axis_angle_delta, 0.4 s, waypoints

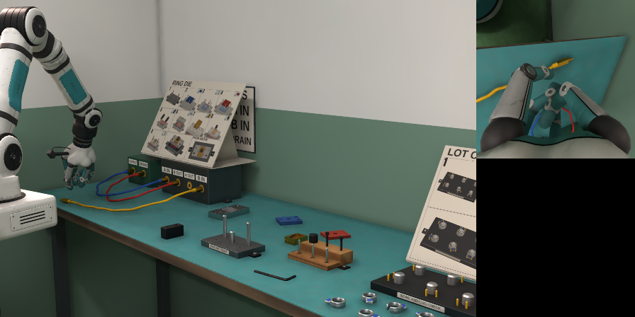R 507 251 69, 2 38 -93, 93 35 16, 16, tips 0 -18 145, -22 7 85, -4 -1 132, -15 22 146, 14 6 110. Base. Camera -869 -1454 531, 79 59 -18, 60 -80 -1

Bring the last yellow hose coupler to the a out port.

position: -0.5 3.7 -4.7; rotation: -0.05 0.04 -1.00 4.1; gripper: 1.6; thumb: 0.0 0.0 0.0; index: 0.2 0.0 0.8; middle: 0.0 0.0 -0.1; ring: 0.0 0.0 0.0; little: 0.6 0.1 -1.4
base: 0.0 0.0 0.0
